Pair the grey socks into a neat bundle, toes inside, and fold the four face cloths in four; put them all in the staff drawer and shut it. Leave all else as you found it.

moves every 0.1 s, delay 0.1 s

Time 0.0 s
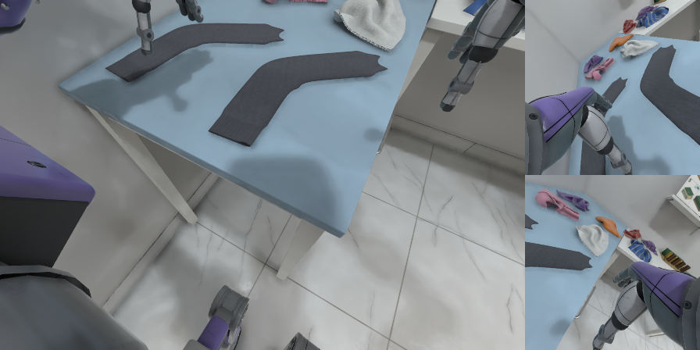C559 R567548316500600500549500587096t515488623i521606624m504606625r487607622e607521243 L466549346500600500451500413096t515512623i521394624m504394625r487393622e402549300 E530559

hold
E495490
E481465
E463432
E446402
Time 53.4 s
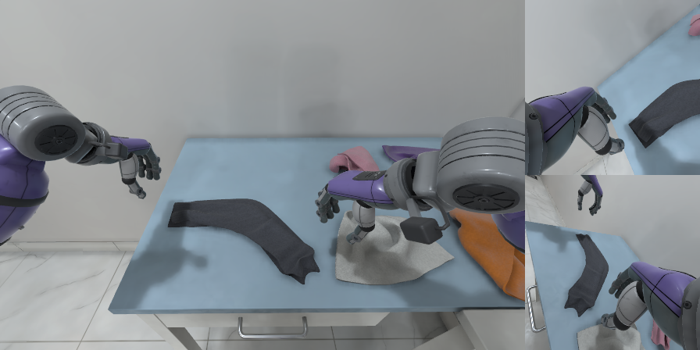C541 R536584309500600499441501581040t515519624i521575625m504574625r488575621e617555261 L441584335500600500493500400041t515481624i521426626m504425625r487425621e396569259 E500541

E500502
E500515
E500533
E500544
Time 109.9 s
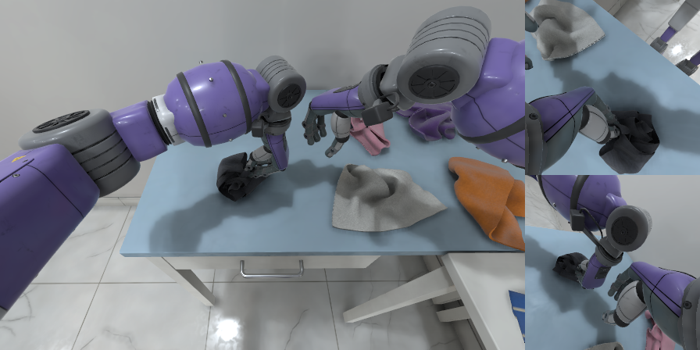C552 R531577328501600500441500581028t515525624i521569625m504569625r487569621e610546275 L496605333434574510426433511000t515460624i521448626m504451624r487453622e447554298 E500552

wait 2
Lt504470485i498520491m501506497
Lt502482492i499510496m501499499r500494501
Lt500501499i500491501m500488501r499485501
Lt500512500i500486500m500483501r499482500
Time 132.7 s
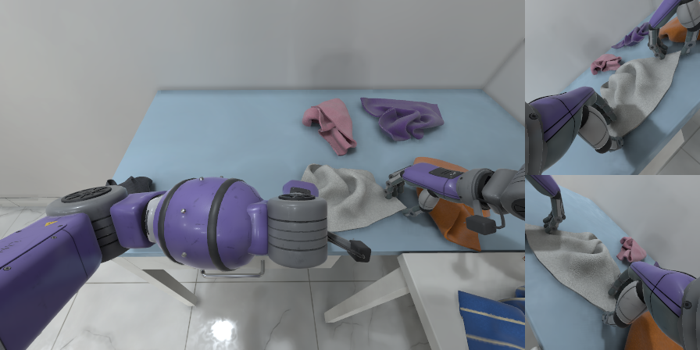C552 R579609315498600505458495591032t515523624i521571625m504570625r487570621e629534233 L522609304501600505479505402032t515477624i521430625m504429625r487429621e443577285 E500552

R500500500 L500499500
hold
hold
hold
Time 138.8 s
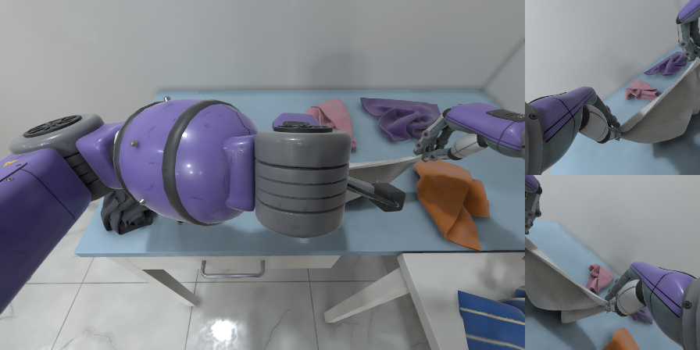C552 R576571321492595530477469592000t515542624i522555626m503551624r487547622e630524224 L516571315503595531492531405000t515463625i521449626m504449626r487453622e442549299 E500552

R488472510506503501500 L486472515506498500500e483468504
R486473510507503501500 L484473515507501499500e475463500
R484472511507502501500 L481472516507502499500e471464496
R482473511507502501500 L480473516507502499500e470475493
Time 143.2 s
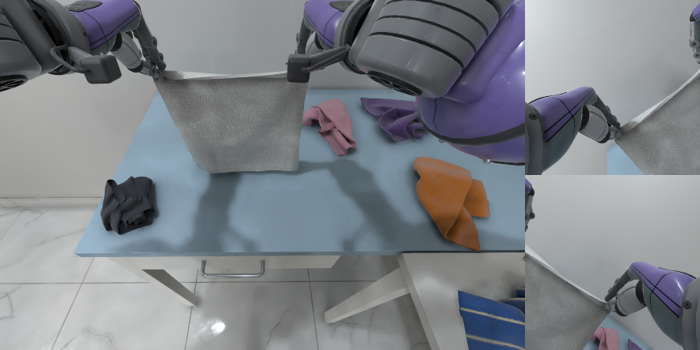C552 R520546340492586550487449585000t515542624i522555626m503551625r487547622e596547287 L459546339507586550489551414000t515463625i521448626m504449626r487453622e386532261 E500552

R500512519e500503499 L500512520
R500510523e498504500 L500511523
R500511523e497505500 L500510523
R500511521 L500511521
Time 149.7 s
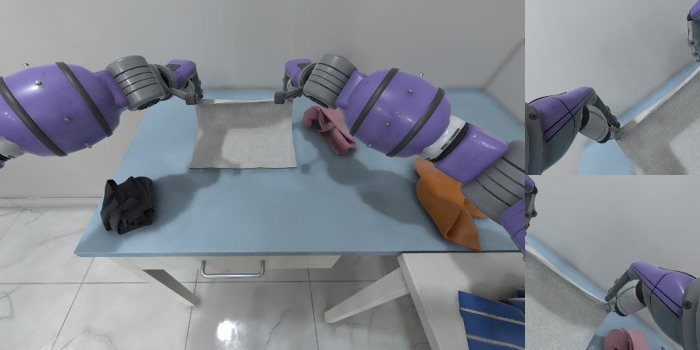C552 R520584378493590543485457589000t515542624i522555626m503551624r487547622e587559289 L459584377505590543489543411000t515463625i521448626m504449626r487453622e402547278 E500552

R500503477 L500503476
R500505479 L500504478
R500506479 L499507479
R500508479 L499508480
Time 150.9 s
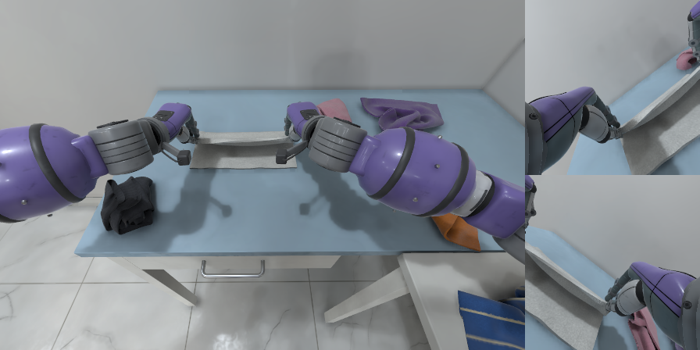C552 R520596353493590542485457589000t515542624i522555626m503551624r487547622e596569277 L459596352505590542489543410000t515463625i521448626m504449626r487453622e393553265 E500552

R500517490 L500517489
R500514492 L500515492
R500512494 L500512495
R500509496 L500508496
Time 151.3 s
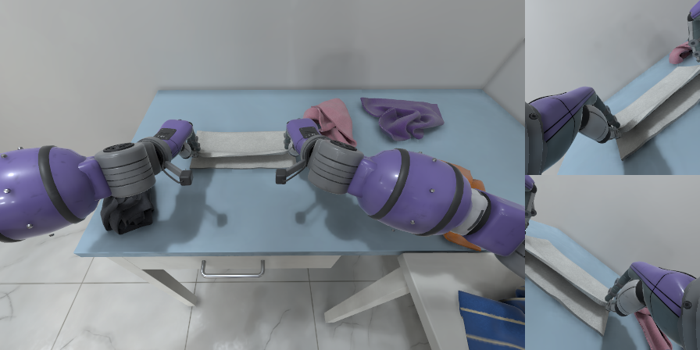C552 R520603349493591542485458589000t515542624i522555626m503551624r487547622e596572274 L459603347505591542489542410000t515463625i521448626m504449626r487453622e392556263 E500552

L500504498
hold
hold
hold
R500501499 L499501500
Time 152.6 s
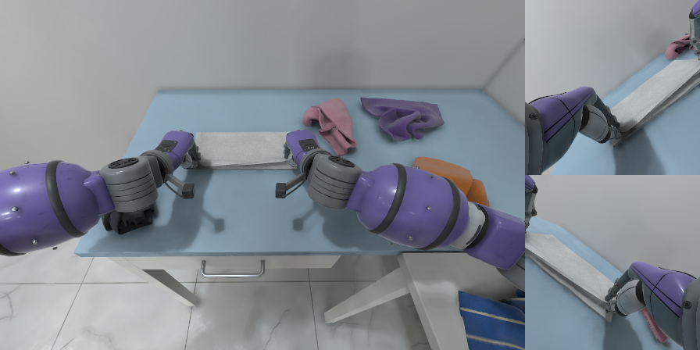C552 R520607345493591542485458589000t515542624i522555626m503551624r487547622e597574272 L459607344504591542490542410000t515463625i521448626m504449626r487453622e392557261 E500552

R500502498 L500502499
hold
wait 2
Rt504528486i497481492m501493497r500501500 Lt504467484i498520491m500508495r500498500
Rt502513494i498492496m501501499r500508500 Lt502482493i499507497m500500498r500492500
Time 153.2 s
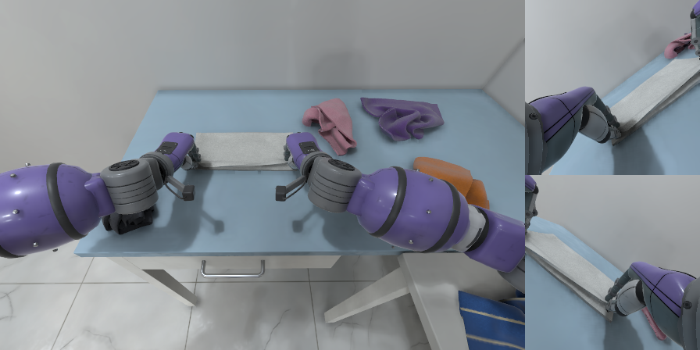C552 R520607345493591542485458589000t515542624i523555626m503551625r487547622e597574271 L459607344504591542490542410000t515463625i521448626m504449626r487453622e392558261 E500552

Rt500494499i498506499m501510500r500512501 Lt501501498i500493499m500490500r500486500
Rt499487500i499510500m501512501r500514500 Lt500508499i500489499m500489500
Rt499485501i499508499m500513501r500510500 Lt501511500i500488499m500488500r500492500
Rt499486501m500506501r500506499 Lr500494500
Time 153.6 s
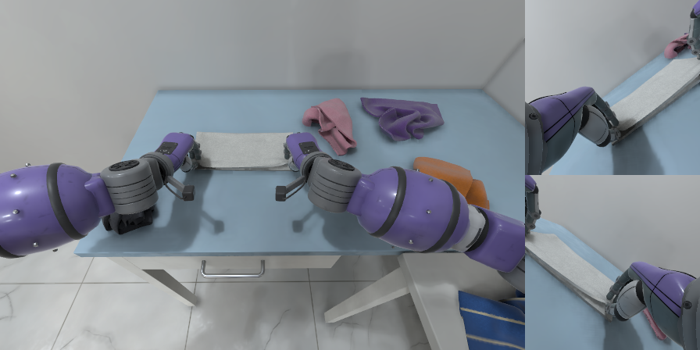C552 R520607345493591542485458589014t515535623i521564626m504563625r487562622e597574271 L459607344504591542490542410015t515468624i521438625m504438625r487439622e392558261 E500552

Rt500489501i500501500m500502500 Lt500503500i500498500m500497500
Rt500490501
Ri500499500m500499500 Lm500501500
hold
Rt500492502 Lt500501501
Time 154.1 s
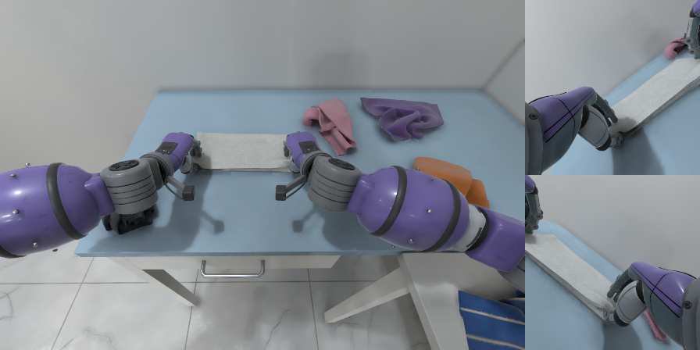C552 R520607345493590542485457589021t515529624i521564625m504564625r487564621e597574271 L459607344504591542490542410020t515470624i521435625m504436625r487435622e392558261 E500552

hold
Rt500493502
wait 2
R501499499498501500500 L500496499499501500500t499502500
R502495498497501500500e502493504 L499492498498501500500
R502489497496500500500 L498486498497501500500t500501500
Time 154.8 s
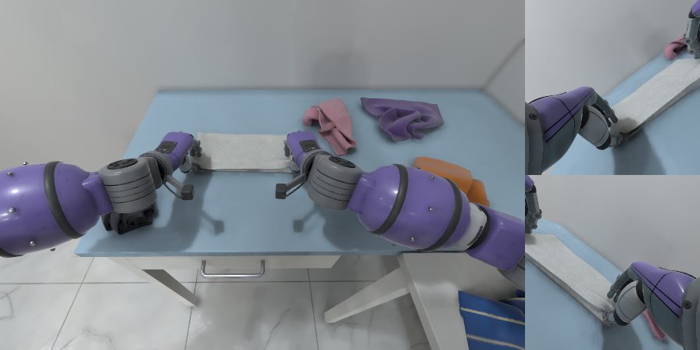C552 R521605345494591540486460590024t515525625i521564625m504564625r487564621e597573272 L459606343505591541489541409021t515472625i521435625m504436625r487435622e392556261 E500552

R503484497495499500500t500497501 L497481498495502500500t500499500
R506479499494495499500t500502500 L495478498494506502500
R508476500494490498500t500506499 L492476499494510502500
R510476500494488498500t500506499 L490475500493512502500
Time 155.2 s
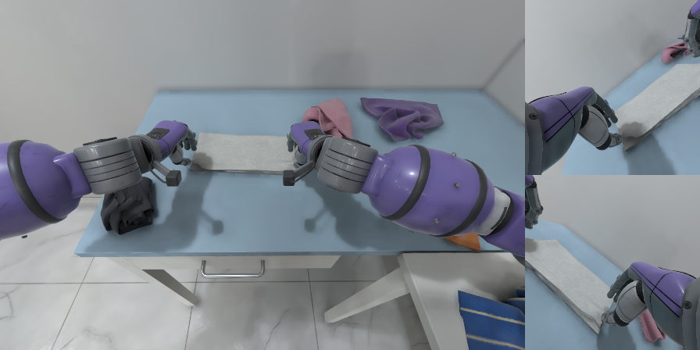C552 R523597344493594532478467592024t515525625i521564625m504564625r487564621e601566274 L457597342506594533481533408020t515471625i521435625m504436625r487435622e388549260 E500552

R511476499494488498500 L488475500493513502500e491473494
R513476500493488498500 L486476500494513502500e492474493
R515476501493488498500t500501500 L484477501494512502500e493477493
R515478501494489498500 L485480501494511502500
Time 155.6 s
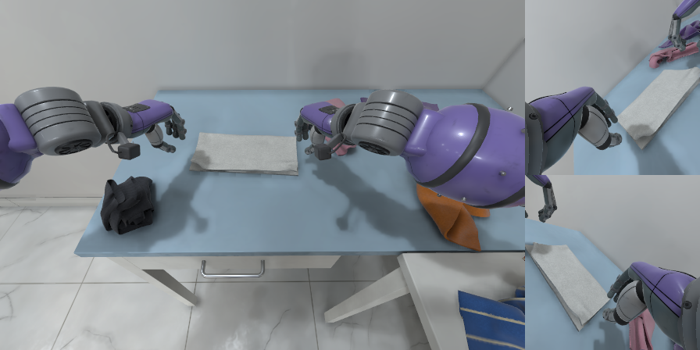C552 R528587343491597521461477589021t515529625i521564625m504564625r487564621e608554274 L451586342508597523463524410020t515471625i521435625m504436625r487435622e385538257 E500552

R514481501495490499500 L486482500494510502500
R511486501496493499500 L489487500496507501500
R508490501497495499500 L492491500497505500500
R504495500 L495496500
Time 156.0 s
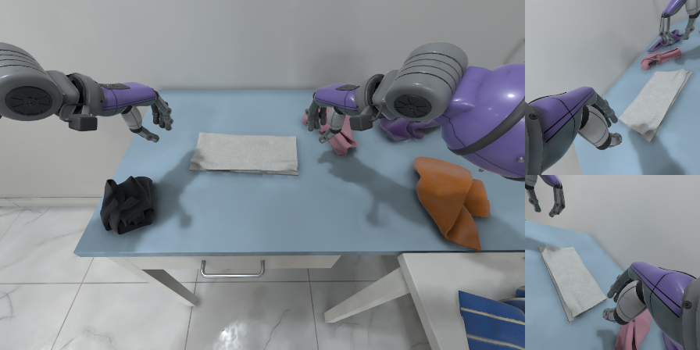C552 R533581343491599515450483585020t515529625i521564625m504564625r487564621e611548273 L446580342509598516452518414020t515471625i521435625m504436625r487435622e384534255 E500552

hold
L500500500
hold
R499501500t500498500i500502500m500503500r500503500 L501500501500501501500t500503500i500498500m500497500r500497500
R497501500500498500500t500492500i500508500m500508500r500508500 L503500504500503501500t500508500i500492500m500492500r500492500
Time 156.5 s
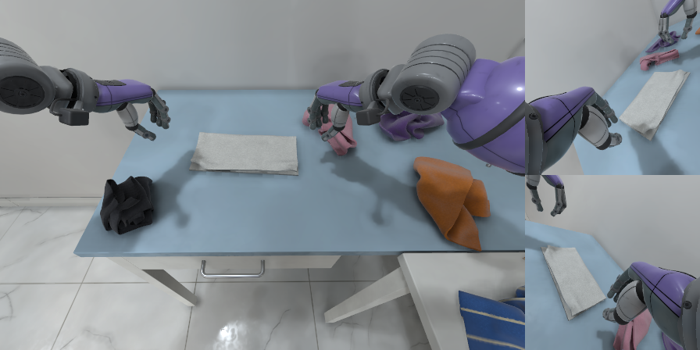C552 R534580343491599514450483585021t515529625i521565625m504565625r487565621e611548273 L446580342509598515451517414021t515471625i521435625m504435625r487435622e384533255 E500552

R494500500499496499500e498496504 L507500508499505501500
R490500501499493499500 L512501512499508501500
R487501501499490499500 L515502516499510502500
R483502501499488498500 L518502520499513502500
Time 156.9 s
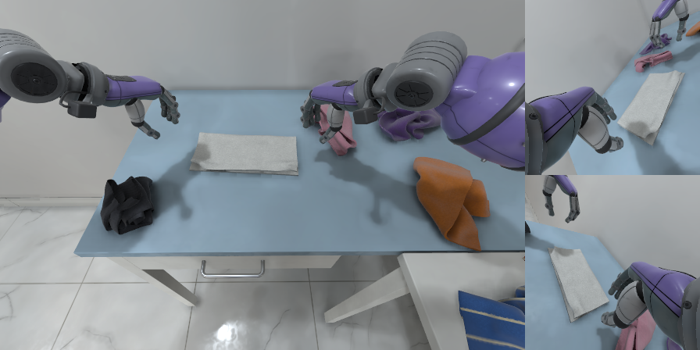C552 R530581343491599512441485579036t515521625i521572625m504572625r487572621e609547275 L450580347508599513442515420036t515478625i521428625m504428625r487427622e387534262 E500552

R481502502498487498500 L521502521499515502500
R480503501498487498500 L522503520498515502500
R479504501498486498500 L523504519498516503500
R480505501499486497500 L522505517499515503500
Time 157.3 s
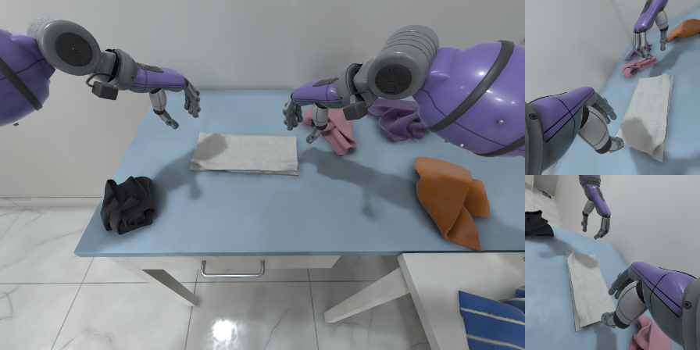C552 R521582344493599508426489567036t515521625i521572625m504572625r487572621e603547281 L459581356507599508425511435036t515479625i521428625m504428625r487427622e397536275 E500552

R479505501499486497500 L523506516499515503500
R479505501498487498500 L522507514499515503500
R478506501498487498500 L523507513499516503500
R478507501498487498500 L523507511498516502500e532501522
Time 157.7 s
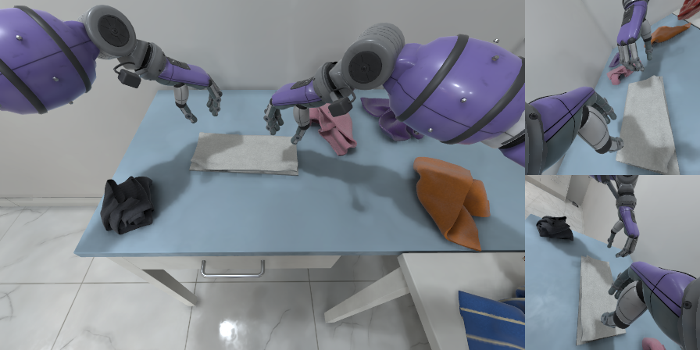C552 R512584344495600504414494550036t515521625i521572625m504572625r487572621e595548288 L469584362504600504411506454036t515479625i521428625m504428625r487427622e409538287 E500552

R478507500499487498500 L523508509498516502500
R478508500499486498500 L523508508499515503500
R477509500498486498500 L523510506499515503500
R477509500498486498500e475499513 L524510504499515503500
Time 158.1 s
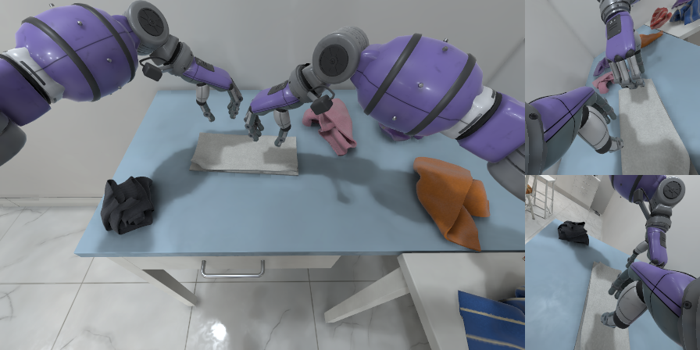C552 R502588344498600501405498531036t515521625i521572625m504572625r487572621e585549293 L479588365502600501403502476036t515479625i521428625m504428625r487427622e425539295 E500552

R476510500499486498500 L525511502499516502500
R475514501500486499500 L526514501500516501500
R475518500500486500500 L525518500500515501500
R484522500500490500500 L515523500500510501500
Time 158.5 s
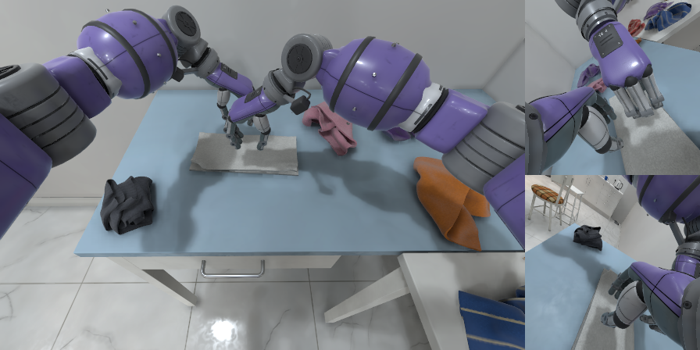C552 R492594344500600500401500510036t515521625i521572625m504572625r487572621e573551297 L490594366500600500400500500036t515479625i521428625m504428625r487427622e443541300 E500552

R494524500500494500500 L506524500500506500500
R499522500 L501522500
R500517500 L501517500
R500511500501500500500 L500511500
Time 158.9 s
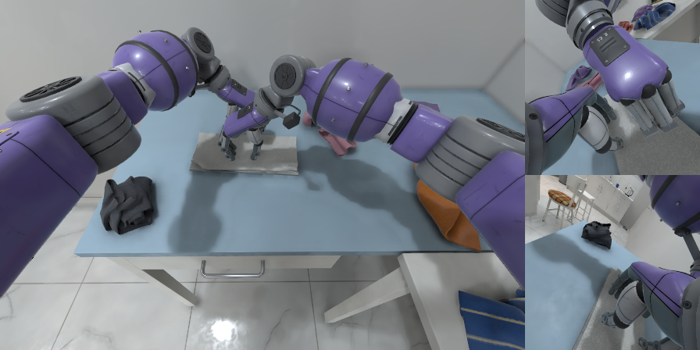C552 R490603344500600499400500505036t515521625i521572625m504572625r487572621e569556297 L491603366500600500400500505036t515479625i521427625m504428625r487427622e451545301 E500552

hold
hold
hold
R500501500 L500501500
R500504500 L500503500
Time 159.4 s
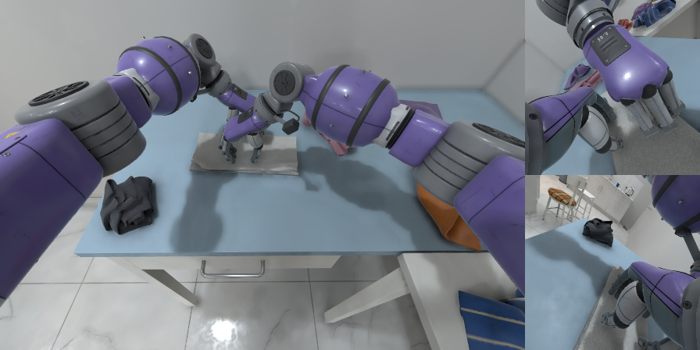C552 R490604344500600500400500505036t515521625i521572625m504572625r487572621e569556297 L491604366500600500400500505036t515479625i521427625m504428625r487427622e452545300 E500552

R500506500 L500505500
R500506500 L500506500
R500505500 L500506500
R500505499 L500506500
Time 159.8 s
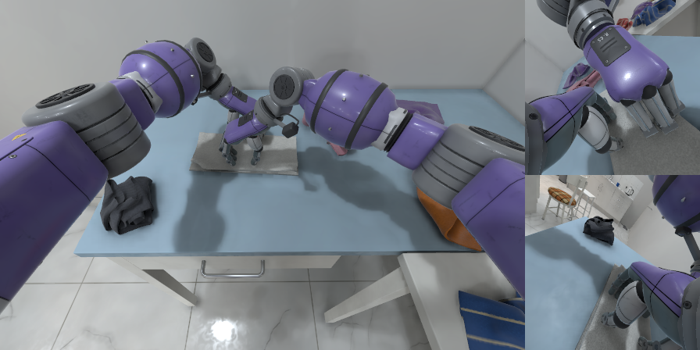C552 R490607344500600500400500505036t515521625i521572625m504572625r487572621e569557296 L491607366500600500400500505036t515479625i521427625m504428625r487427622e454546300 E500552

R500506500 L500506500
R500506500 L500506500
R500500500 L500500500
hold
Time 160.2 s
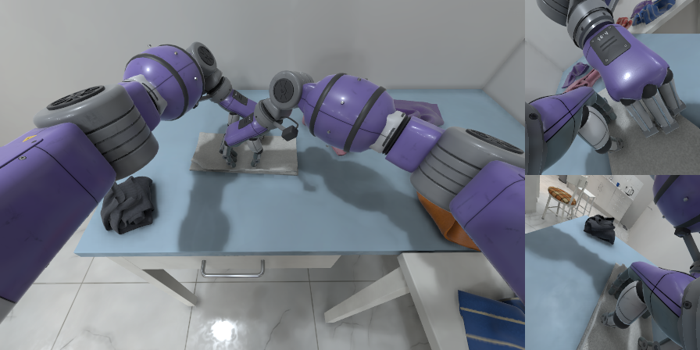C552 R490607344500600500400500505036t515521625i521572625m504572625r487572621e569558296 L492608366500600500400500505036t515479625i521428625m504428625r487427622e455547301 E500552

Rm500501500 Lm500499501
Rt500501499
Lt501500499
hold
Rt500501500i500499500m500499500r500499500 Lt501498499i500501500m500501500r500502500
R500501500t500504500i500496500m500496500r500495500 Lt500496500i500505500m500505500r500505500
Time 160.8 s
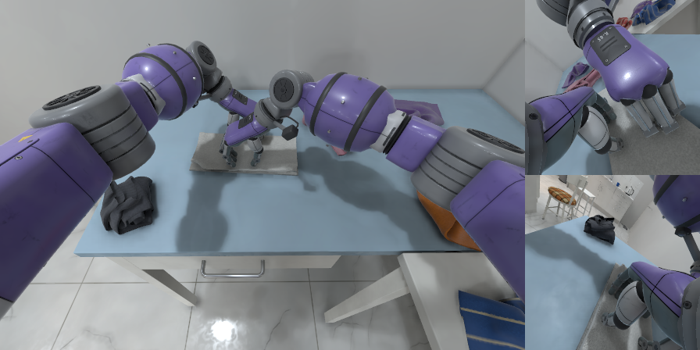C552 R490607344500600500400500505036t515522624i521572625m504572625r487572621e569558296 L491608366500600500400500505036t515479624i521428625m504428625r487427622e454547300 E500552

R500502500 L500502501t500497501r500505500
R500503500i500495500m500496500r500496500 L500503501t500497501i500505500m500505500r500505500
Rt500503500i500495500m500496500r500496500 Lt500497500i500505500m500505500r500505500
Ri500495500m500496500r500496500 L499503500t500495500i500505500m500505500r500505500
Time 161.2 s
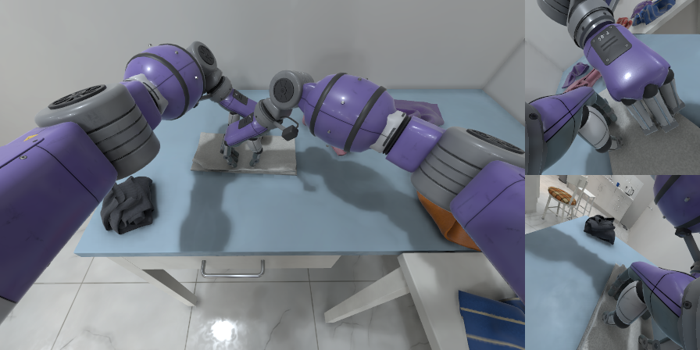C552 R490608344500600500400500505028t515525624i521568625m504568625r487567621e569558296 L491608366500600500400500505028t515476625i521433625m504433625r487433622e456546301 E500552

R500503500t500503500i500495500m500496500r500496500 Lt500495500i500505500m500505500r500505500
Rt500503500i500495500m500496500r500496500 Lt500495500i500505500m500505500r500505500
R501504500t500504500i500495500m500496500r500496500 Lt500495500i500505500m500505500r500505500
Ri500495500m500496500r500496500 Lt500495500i500505500m500505500r500506500
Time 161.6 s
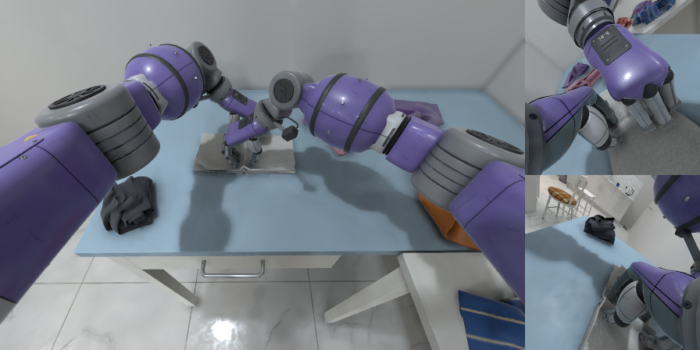C552 R490608344499600500400499505021t514527624i521562626m504563625r487562621e569558296 L491608366500600500400500505017t515471625i521438626m504439625r487440622e456546301 E500552

Rt501504500i500494500m500496500r500495500 Lt500495500i500506500m500505500r500506500
Rt501504501i500494500m500496501r500495500 L500504500t500494500i500506500m500505500r500506500
Rt501505500i500494499m500496500r500495500 Lt500493500i500507500m500505500r500506500
Rt501506500i500493499m500495500r500495500 Lt500492499i500507499m500505500r500506500
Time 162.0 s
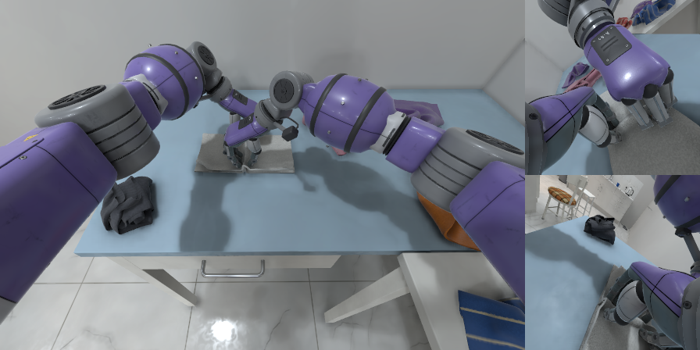C552 R490608344499600501400499505013t514530625i521557626m504558625r487556621e569558296 L492608366500600500400500505009t515468625i521443626m504444626r487447622e456547301 E500552

R500504501t501508500i500493500m500495500r500495500 L499504500t500497498i500509498m500506499r500505500
Rt501503499m500495500r501495500 Lt500497498i500504498m500507499
Ri500493499m500494500r501494500 L498503501i499503499m500507499
R501504500i500497499m500493499 L498503501t501484496i499508497m500503498
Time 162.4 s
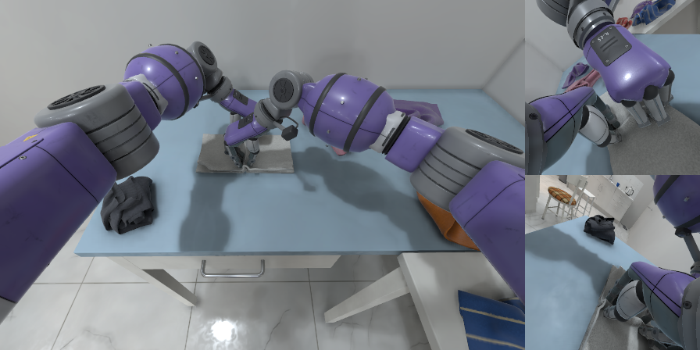C552 R490607344499600501400499505008t515530625i521553626m504554626r487551622e569558296 L492608366500600500400500505007t515470625i522447626m504449626r487453622e456546301 E500552

Rm500493499 Lt502471491i498515494m501505496
Rt501514497i499493498m500497498 L499504500t504462484i498521490m501508494
Rt503527492i498487495m501494496
Rt505538485i498481491m501491494 Lt504465483m501510494
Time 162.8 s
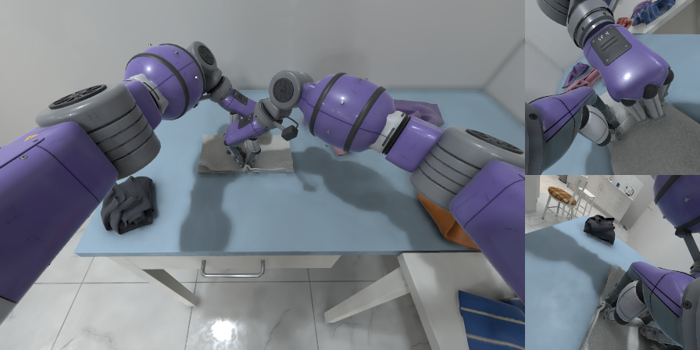C552 R490608344500600501400500505006t514529625i521549625m504551626r488548622e569558296 L492608366500600500400500505003t515465625i521447626m504448626r487453622e456547301 E500552

Rt505537484 Li498521490
Ri500479490m501489494 Lt504465484m501511495
hold
Rt505536484 Li497521490
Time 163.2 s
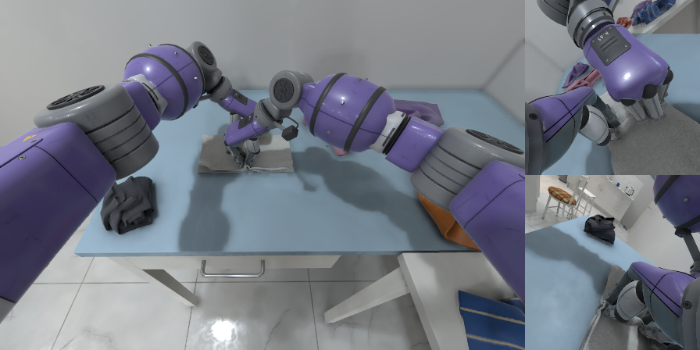C552 R490608344500600501400500505003t514532625i521550625m504551626r488548622e569558296 L491608366500600500400500505002t516464625i523447626m503448626r487453622e456547301 E500552

L500503500i496522490
hold
hold
Lt504464483m502511494
hold
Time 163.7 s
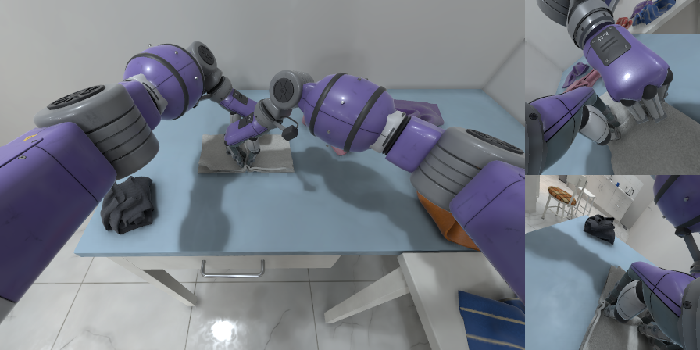C552 R490608344500600501400500505003t514532625i521550625m504551626r488548622e569558296 L492608366500600500400500505001t516465625i522448626m502449626r487453622e456547301 E500552

hold
L499503500
R500502499 L499501500
R500499499 L499498500
R501494500 L499493500
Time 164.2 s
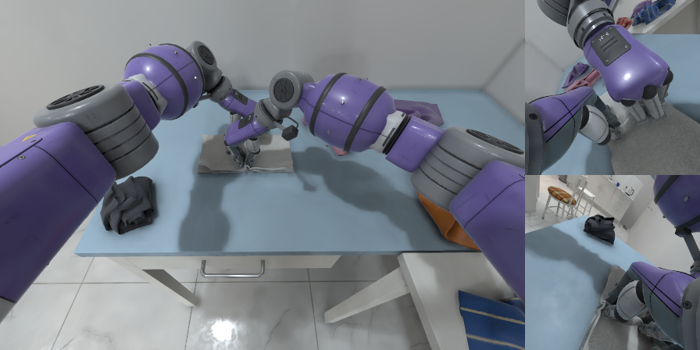C552 R490607344500600501400500505003t514532625i521550625m504551626r488548622e569558296 L491607366500600500400500505001t516464625i522448626m501449625r487453622e454546300 E500552

R501490500m501488494 L499489501i496522490
R500486499 L500486501
R500484499 L500484500
R500483500 L499483500
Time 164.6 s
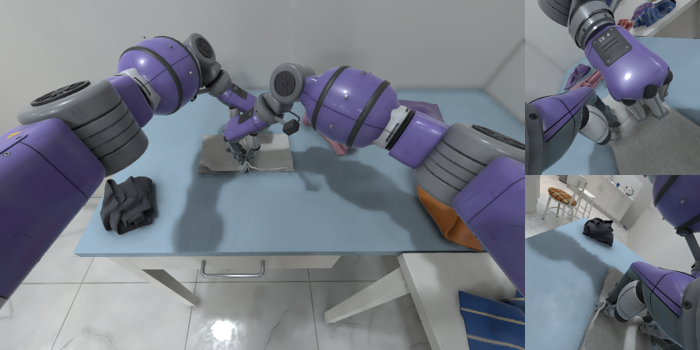C552 R490602344500600500400500505002t514533625i521550625m507551626r488548622e570555297 L491602366500600500400500505001t516464625i523448626m501449625r487453622e451544301 E500552

R500484500 L499483500
R500485500 L500484501
R500487499 L500487500
R501490499 L500490500
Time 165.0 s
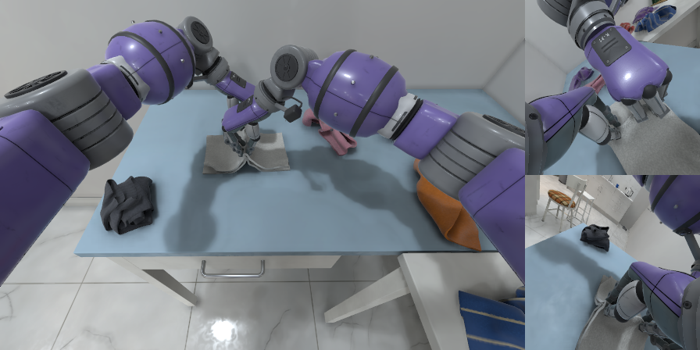C552 R490596344500600500400500505002t514533625i521550625m508551626r488548622e570553298 L491595366500600500400500505001t516464625i523448626m501449625r487453622e448542301 E500552

R500493500 L499493501
L500496501
hold
hold
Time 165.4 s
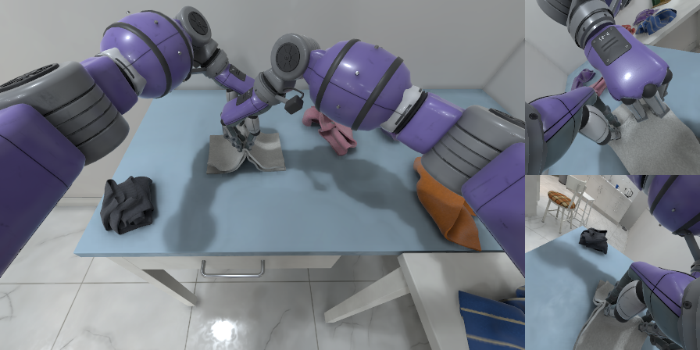C552 R490593344500600500400500505002t515533625i521550625m508551626r488548622e570552298 L491593366500600500400500505001t516464625i523448626m501449625r487453622e448541301 E500552

hold
R500495499 L499495500
R500488499 L499488500
R500481499 L499481499
R499477498 L499476498
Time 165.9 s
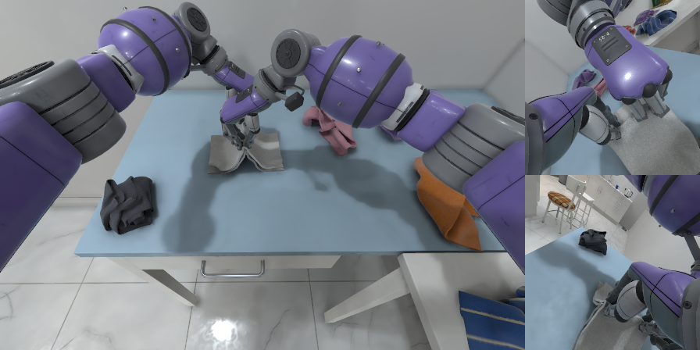C552 R490590344500600500400500505002t514533625i521550625m508551626r488548622e570550298 L491590366500600500400500505001t516464625i523448626m501449625r487453622e446539301 E500552

R498473497499499500500e500484504 L498473497
R497472496e500483504 L497473496500499500500e486486498
R497476495 L496476494
R495480493 L494479492500499500500
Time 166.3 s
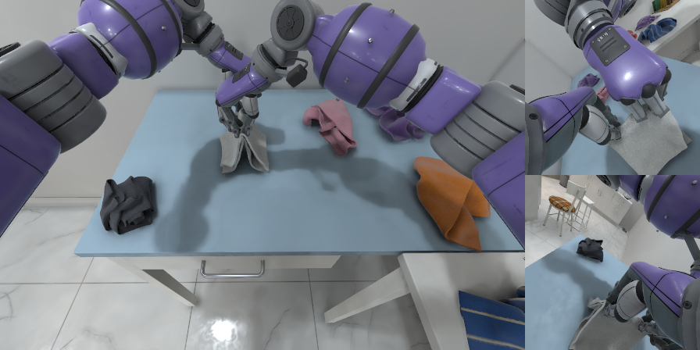C552 R489578342500600500400500504002t515533625i521550625m508551626r488548622e570543300 L490578364500600500400500504001t516464625i523448626m501449625r487453622e440534300 E500552

R491484489500499500500 L490483489500499500500
R487484485 L486484485500499500500
R483487481500499500500 L482487480500499500500i496522490
R480488478500499500500 L478488477500499500500
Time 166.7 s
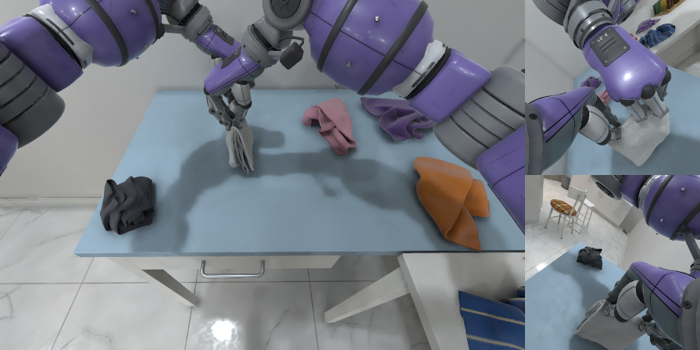C552 R485571337500600500400500503002t515533625i521550625m508551626r488548622e569541300 L486571359500600501400500503001t516464625i523448626m501449625r487453622e428533297 E500552

R478491476500498500500 L476491475
R477493475 L476493475499499500500e465498482
R478496476499499500500 L477496476499499500500
R479497477 L478497478
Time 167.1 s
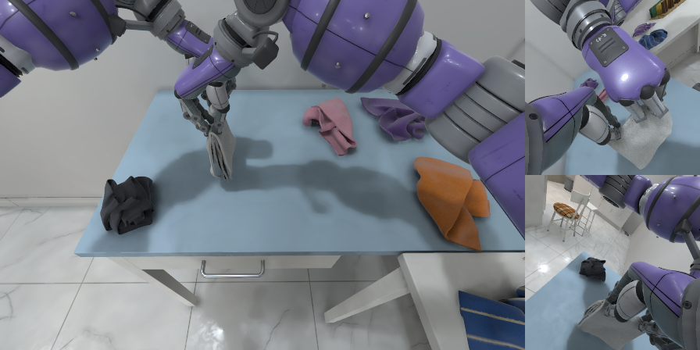C552 R476567326500600500400500501002t515533625i521550625m508551626r488548622e564539302 L476567348499600501400499501001t516464625i522448626m501449625r487453622e413532289 E500552

R480499479e489496502 L478500479499499500500
R480500480500499500500e489496502 L479501480
R480501480 L478501479
R479502479 L478501479
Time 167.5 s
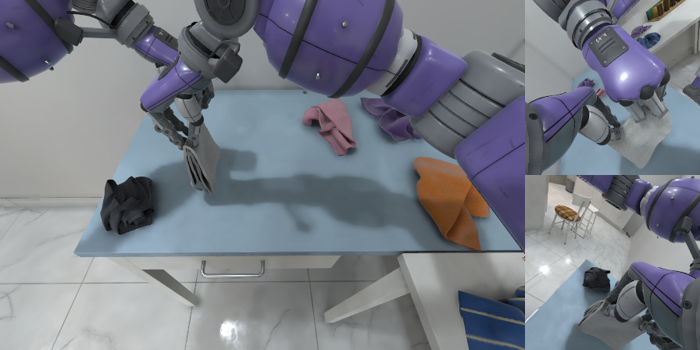C552 R467567317500600500400500500002t515533625i521550625m508551626r488548622e559538302 L467567339500600500400500500001t516464625i522448626m501449625r487453622e402533281 E500552

R479502479 L478502480500500500500
R479503480 L478503480
R480504482500499500500 L479504481500499500500
R483504484 L482504484
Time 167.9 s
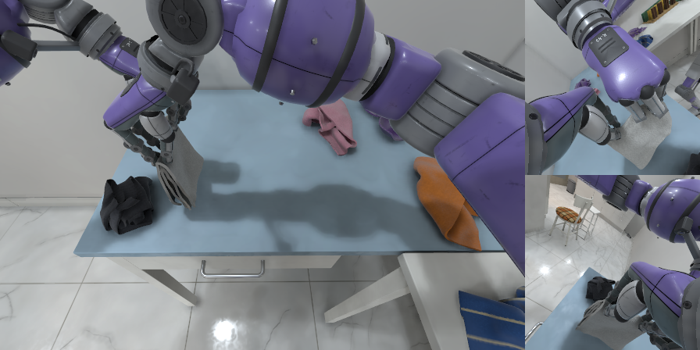C552 R458568309500600500400500499002t515533625i521550625m508551626r488548622e552538303 L457568330500600501400500499001t516464625i522448626m501449625r487453622e394534272 E500552

R487503488 L487503488
R491502491 L491503492
R496502495 L495502496
R499501498
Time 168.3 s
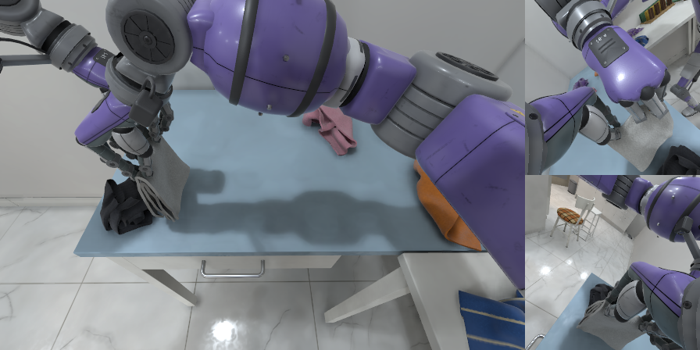C552 R453569304500600500400500499002t515533625i521550625m508551626r488548622e549539303 L452569326500600501400500498001t516464625i522448626m501449625r487453622e391535267 E500552

R500500500
hold
hold
hold
